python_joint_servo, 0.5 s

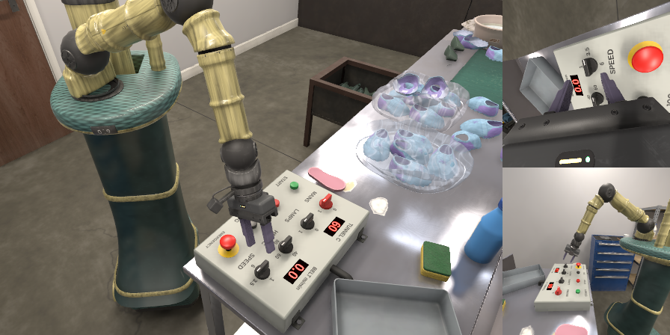R joints -57 59 -12 101 60 -2 40, 476 407 937, 39 16 -91, -66 -64 -40, 53. Torso joints 832. Camera 992 352 1606, -76 6 -65, 9 100 -1
arm.servo_j([-0.998, 1.024, -0.216, 1.764, 1.050, -0.034, 0.691])
arm.gripper.move(0.053)
torso.move(0.832)

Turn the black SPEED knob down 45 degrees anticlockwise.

arm.servo_j([-0.975, 1.050, -0.192, 1.741, 1.042, -0.049, 0.688])
arm.gripper.move(0.049)
